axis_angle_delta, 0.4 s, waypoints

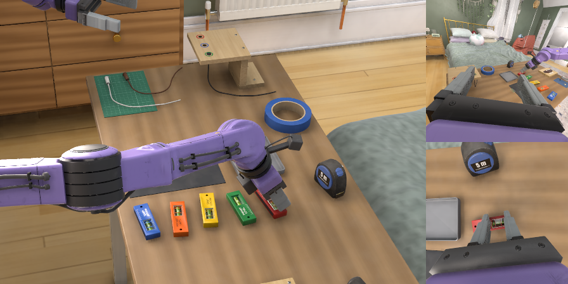R 731 -166 32, 48 9 -87, 17 -99 -1, 31. L 497 282 241, 85 -52 -10, -53 -85 -5, 94. Camera 282 -1146 1038, 23 74 -63, 96 -27 4

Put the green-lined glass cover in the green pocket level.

right position: -0.8 1.5 1.0; rotation: -0.04 0.16 0.99 4.6; gripper: 4.4
left position: 0.0 0.0 0.0
